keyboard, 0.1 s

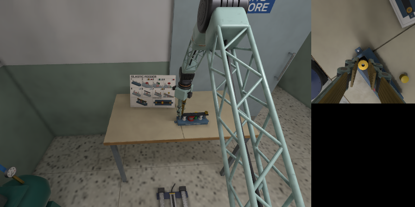R 199 754 823, 0 100 0, 63 0 78, 27. Camera 1670, 0 63 78, 100 0 0

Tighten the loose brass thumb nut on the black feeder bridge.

> e3 z15
